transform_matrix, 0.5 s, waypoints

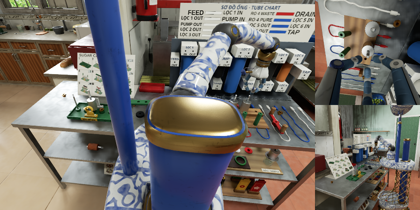R 487 -419 174, -1 0 -100, 94 -33 -1, 30, tips 0 -23 147, 20 12 147, -20 12 147. Base. Camera -346 33 649, 80 8 -59, 10 -99 0
matrix: 0.329 0.944 -0.014 0.487 0.944 -0.329 0.000 -0.419 -0.005 -0.013 -1.000 0.174; gripper: 0.030; thumb: 0.000 -0.023 0.147; index: 0.020 0.012 0.147; middle: -0.020 0.012 0.147
base: 0.000 0.000 0.000

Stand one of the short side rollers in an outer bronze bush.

matrix: 0.338 0.941 0.005 0.487 0.941 -0.338 -0.005 -0.417 -0.003 0.006 -1.000 0.117
